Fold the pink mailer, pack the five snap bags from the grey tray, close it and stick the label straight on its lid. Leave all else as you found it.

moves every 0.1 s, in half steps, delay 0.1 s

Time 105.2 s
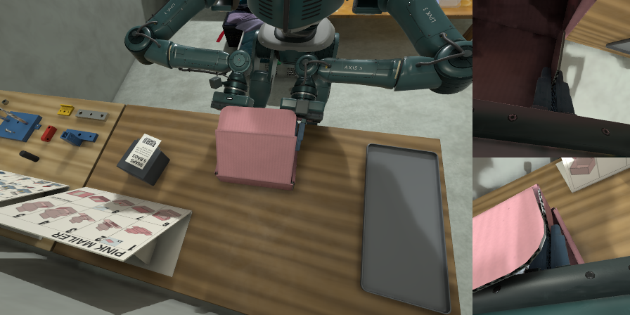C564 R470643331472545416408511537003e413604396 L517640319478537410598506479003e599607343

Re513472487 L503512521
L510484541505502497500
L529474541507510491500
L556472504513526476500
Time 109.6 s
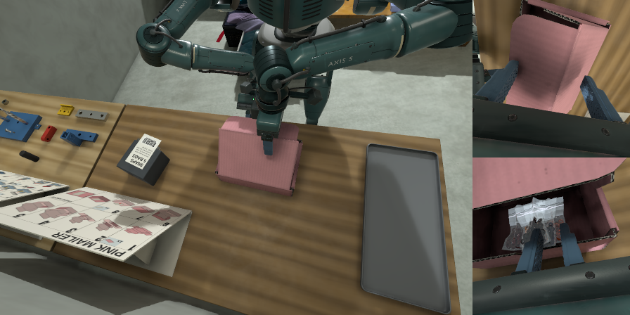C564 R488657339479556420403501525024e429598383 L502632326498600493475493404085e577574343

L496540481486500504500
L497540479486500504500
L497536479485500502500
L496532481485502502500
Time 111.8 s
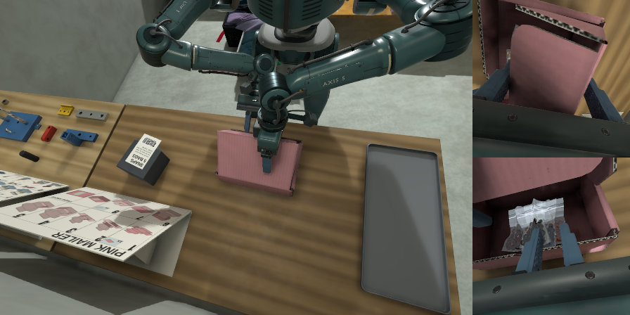C564 R488657339479556420403501526024e429598383 L501646319495598481473480406088e577580342

L507538516502502496500
L507538519501502497500
L507536519505502497500
L507534519507502496500
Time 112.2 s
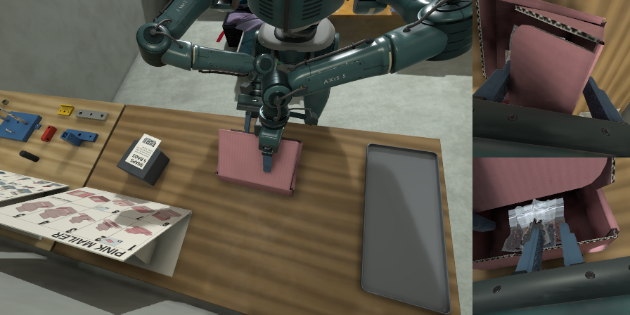C564 R488657339479556420403501526024e429598383 L501648320492596474473473408088e579579342

hold
hold
hold
hold
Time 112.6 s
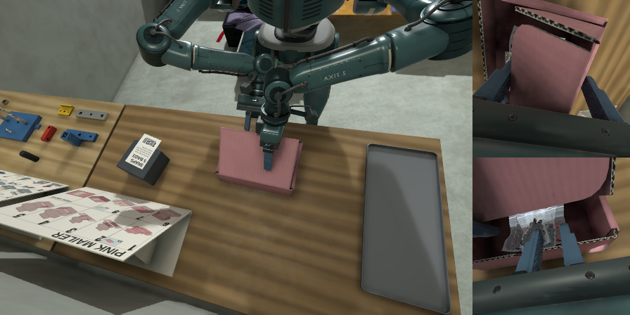C564 R488657339479556420403501526024e429598383 L501649321491595470474469409088e579579342

hold
hold
hold
hold
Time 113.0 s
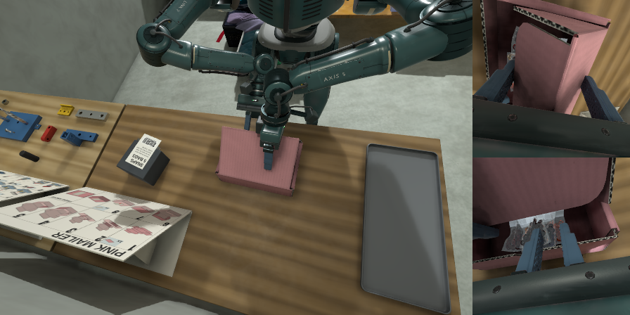C564 R488657339479556420403501526024e429598383 L501650322492596472473471408087e579580342

hold
L504522507512500493494
L504522507514500492490
L505522509
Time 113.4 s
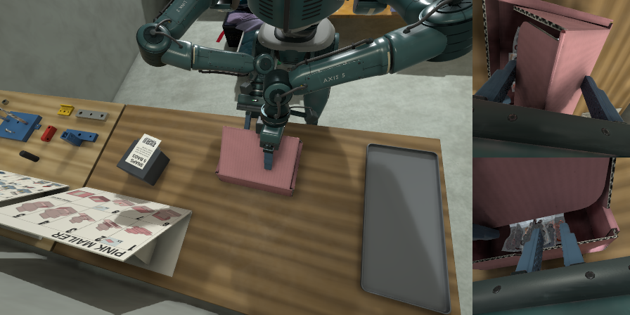C564 R488657339479556420403501526024e429598383 L501650322492596473473472408083e579580342

L505520509513500495497
L504516507513500495500
L504516507511500496497
L504516507511500496500e493502500
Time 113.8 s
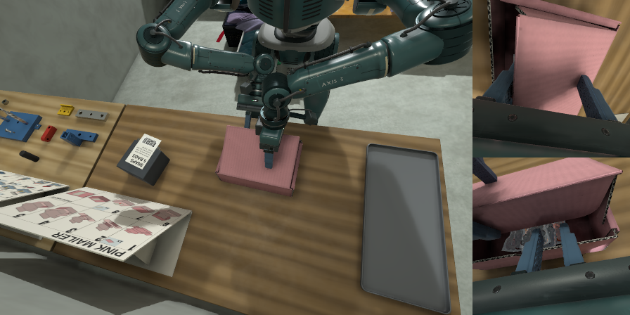C564 R488657339479556420403501526024e429598383 L502652323494597478472477407076e578581341

L505516509
L505516509510500494500
hold
hold
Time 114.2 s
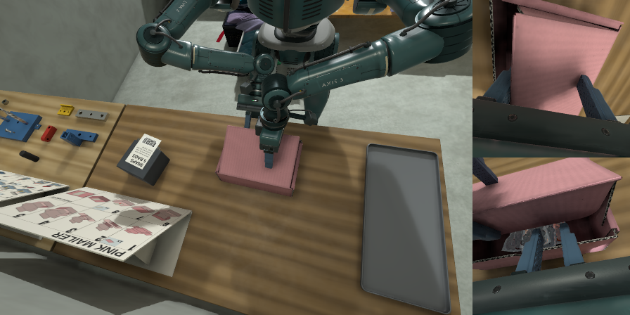C564 R488657339479556420403501526024e429598383 L502652323494598479472479406075e578580342

L505518513515500494510
L508518521521498492516
L511520531535498488500
R497514511 L512516532541498487500
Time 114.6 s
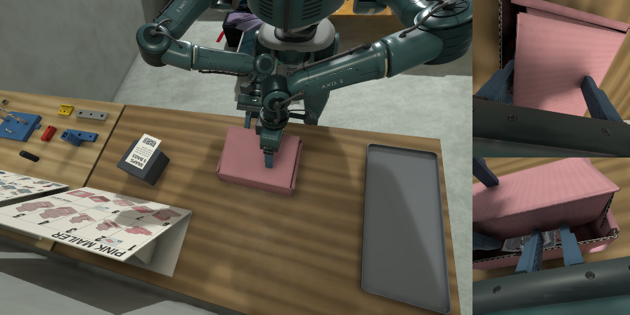C564 R488657339479556420403501526024e429598383 L502652326496599486473485405091e578581341

R495488535 L514522536537500487500
R485460560507496503505 L513526537527500491500
R445450556515484514500 L512530528518500491500
R404462538527468526500e400416597 L511534522516500493500
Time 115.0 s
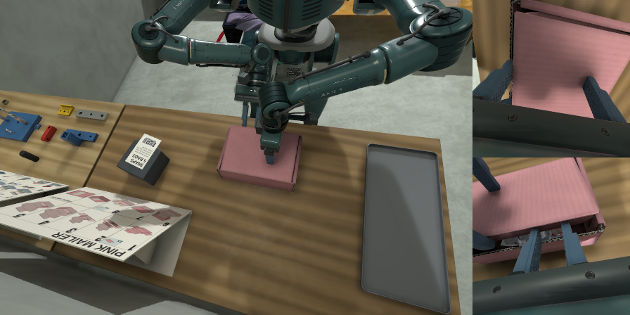C564 R486653347481560422403498523029e427596384 L504652331500600503473503404093e577584341

R384478527535462531497e391414630 L506530515
R382480521535462531500e405432645 L504514507
R383482511534462529500e425456644 L504480507
R383484500531464525500 L504446500508500498460
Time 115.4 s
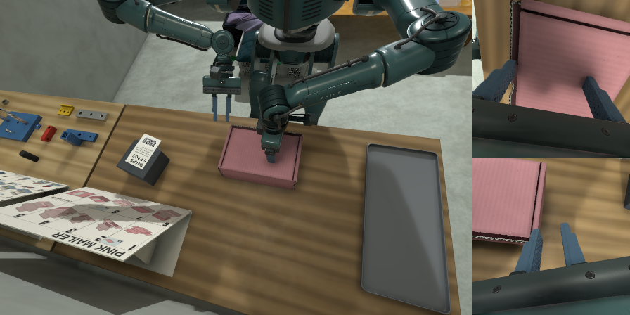C564 R462647352485573433404474494026e406580408 L505654332502600506473507404091e577586341

R382484489526466529500e460512608 L506434466502498503460
R383486479522464533500e469530584 L513448432498494508460
R382492466515462540500e482530555 L519464403497492514460
R385494455506460545500e490526534 L521472390495492515460
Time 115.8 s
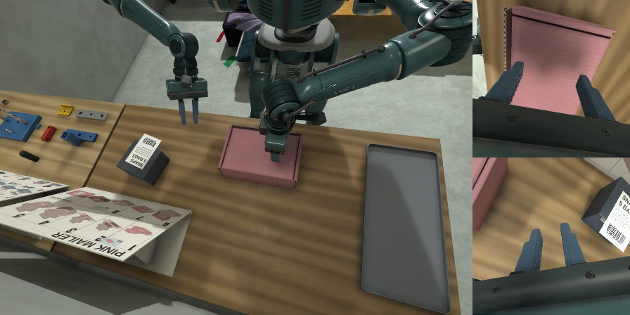C564 R437644348483580443417458464026e396581432 L507643323499600507475507403068e579582341

R388498445497460550500 L521476387493492516460
R390504444492456553500 L520478393492492514460e499506498
R396520462491454559500e491536531 L515486431495494508460e493500500
R407532485490454557500e492552542 L505494474498498504463
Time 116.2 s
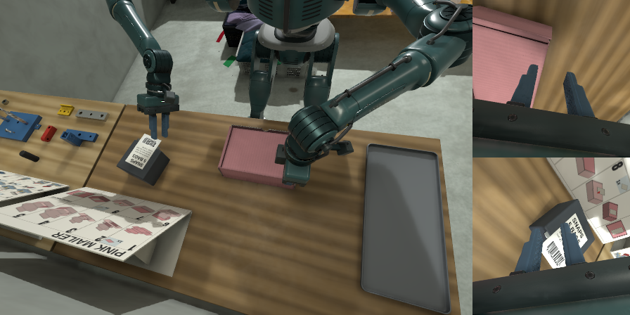C564 R414644337474571435451432445026e394585438 L511638301487599503480501402032e581583341

R443528499492470537500e494538534
R479510501496488516500e497516518
hold
L501504502
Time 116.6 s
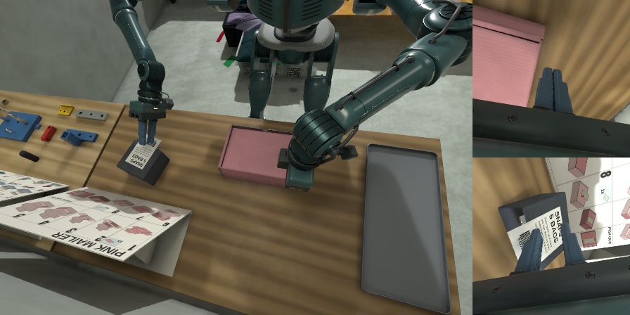C564 R404648336472562427478421442026e393592444 L511637300486599503481500402000e581583341

hold
B499501499
B495505493
B488513482
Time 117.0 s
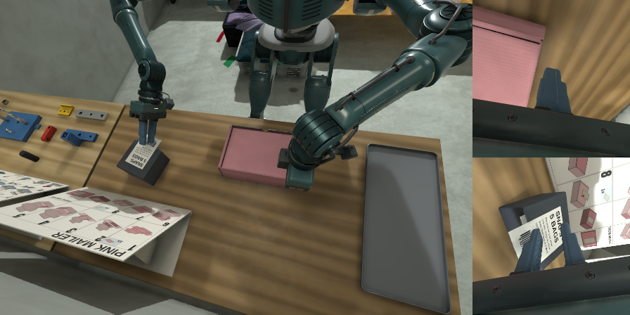C564 R404649338471562427477422442026e394592445 L511638300487599503480500402000e581583341

B483520472
B482521469
B486516477
B493507489
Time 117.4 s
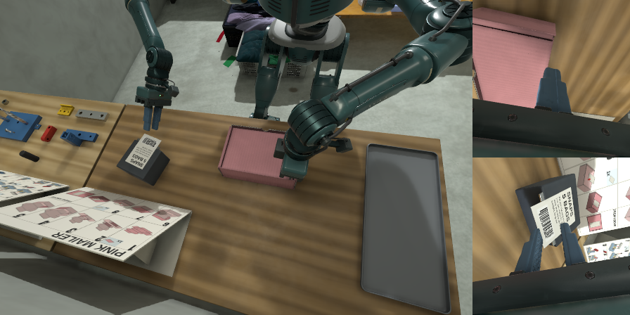C564 R405648351466562429473421444026e401592457 L510637306487599503473500404000e582583342

hold
hold
hold
hold
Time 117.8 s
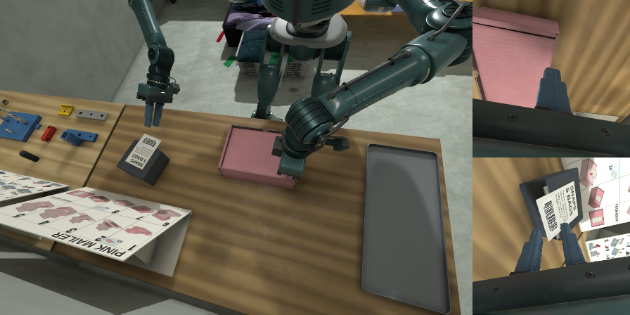C564 R405649353465562430473421444026e404592461 L509637307487599504472500404000e582583342

hold
R499506498 L500500504
R491530493 L507500524500496500500
R484552484 L510498541501492502500
R478546471 L508498533
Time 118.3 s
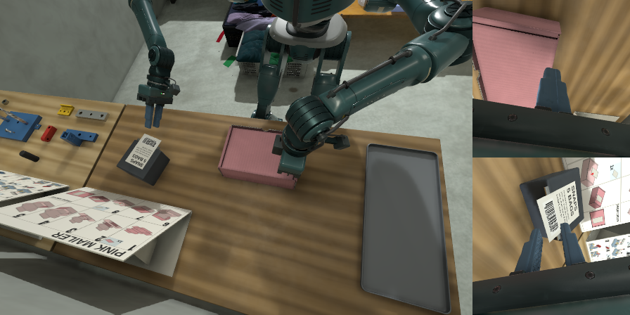C564 R405651352465562430473421444026e404593460 L510637309487599503473500404000e584582342

R476524460498502501474
R484502470 L501500502
R495492487
R498488497
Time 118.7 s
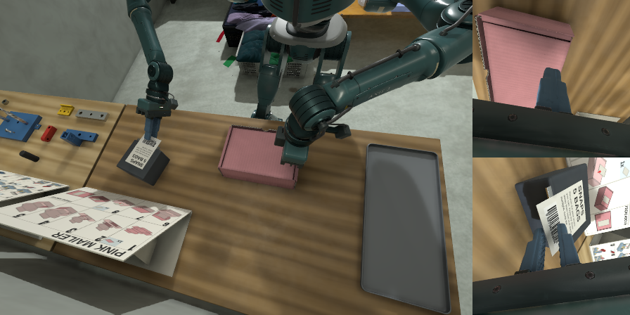C564 R401658346464562430472421445014e404594453 L511637313486599503476500403000e587582342

hold
hold
R500514500
R500498500
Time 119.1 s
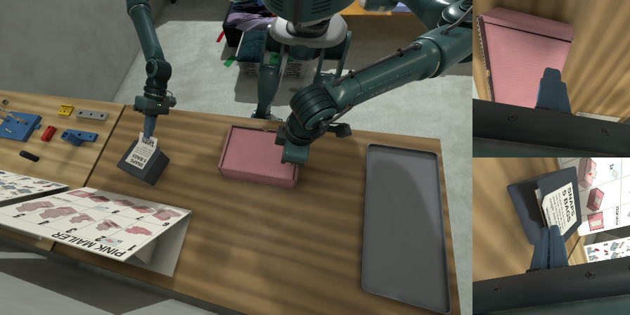C564 R401653345464559428474419447000e404594453 L511637313486599503475500403000e587582342

R498474497506500494500
R498448492e501476502
R498432489e502468503
R503434486500500500500
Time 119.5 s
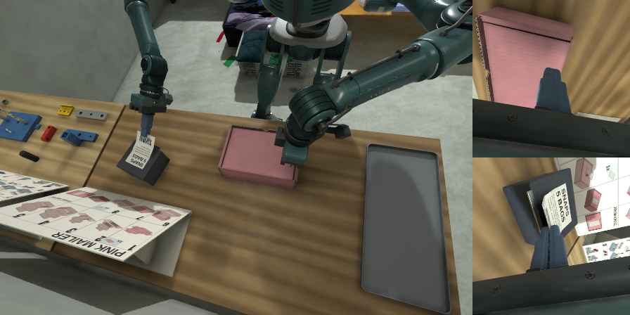C564 R400648344465562430472421445000e404591454 L511637313486599503475500403000e587582342

R514438480500498500500
R545444462500492500500
R573452447500490500500
R599464443500488500500
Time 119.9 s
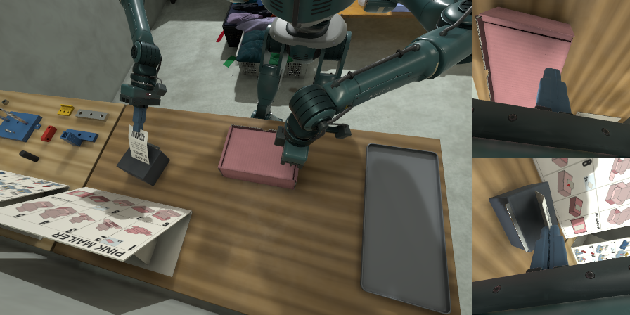C564 R404635340466562429474421444000e405586451 L511637313486599503475500403000e587582342

R612476454500488500500e519470430
R624490470500490500500
R630496483500492500500
R631506489500494500500
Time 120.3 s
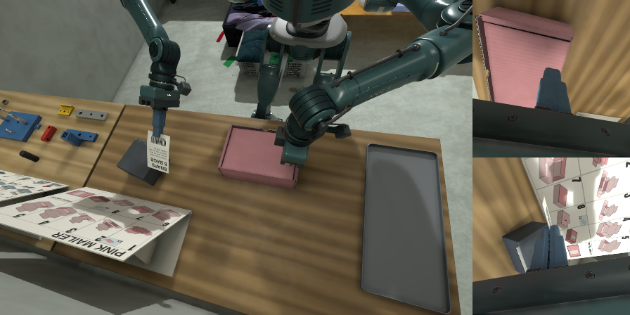C564 R431629330473562426478421442000e410580434 L511637313486599503475500403000e587582342

R632506491500494500500e536486423
R633506493500492500500e546486417
R633504493500492500500e554488414
R633506493500494500500e560494413
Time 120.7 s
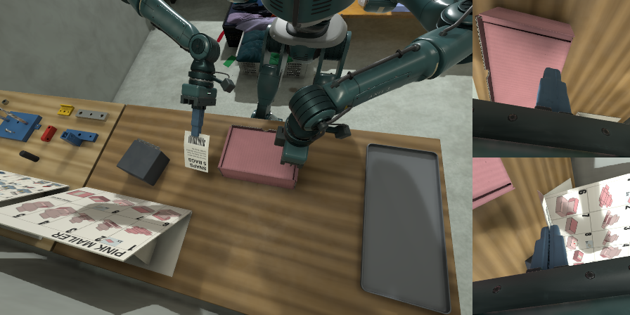C564 R455630329476562425481421441000e416578421 L511637313486599503475500403000e587582342

R635506492500494500500e572492413
R635506492500492500500
R623504492500492500500
R579502495
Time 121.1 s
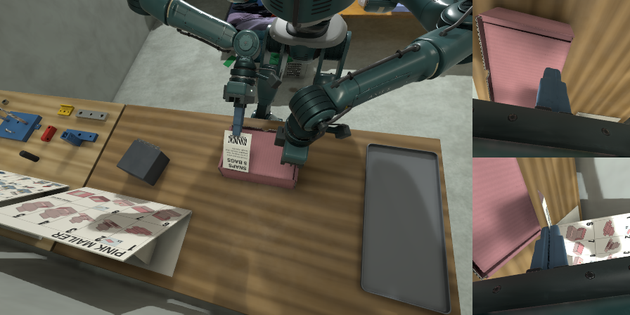C564 R483632328479562424484421441000e430576404 L511637313486599503475500403000e587582342

hold
R500500500
hold
hold
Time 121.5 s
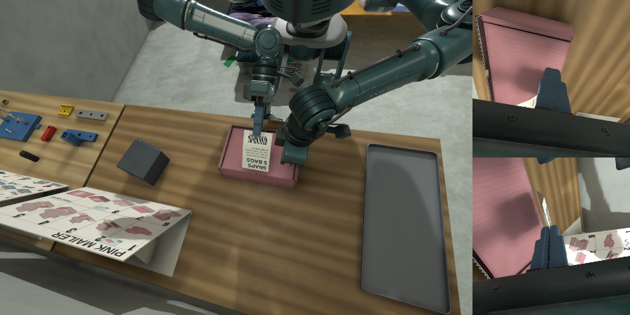C564 R493632327481562424485421440000e437577398 L511637313486599503475500403000e587582342

hold
R501518506 L484512493
R503534512 L468524486
R504542514 L457532486
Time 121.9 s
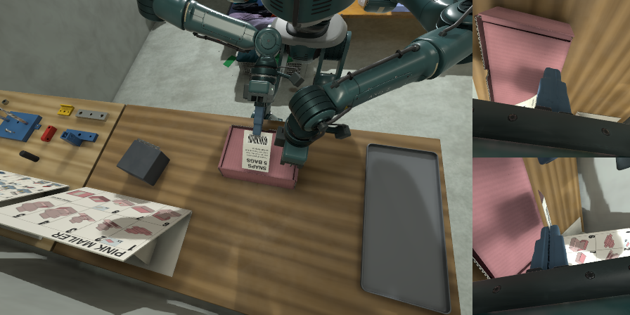C564 R494634328481562424485421440000e437579397 L509639312486599504475500403000e583584342

R503536517 L454532490
R506536522 L449530500
R508536525 L442532511e443510510
R507540524 L435532520e438510514
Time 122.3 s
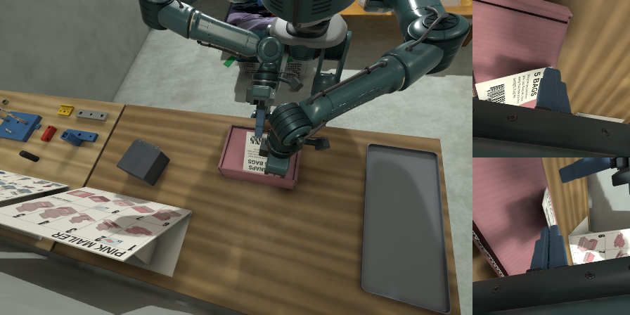C564 R495641331481562423485421440000e437582396 L500644311486599504475501403000e575587342

R505542520 L438534521
R501540513 L460540515
R501532509501500502514 L487542505
R503516510501500502509e509504495 L500528500
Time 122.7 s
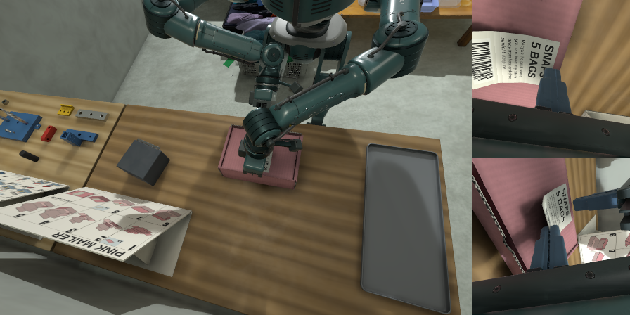C564 R496650336481562423485421440000e438588395 L488653315486599504476501403000e563592345

R505502516
R509494532 L500508500499500498500
R514492550
R516506562
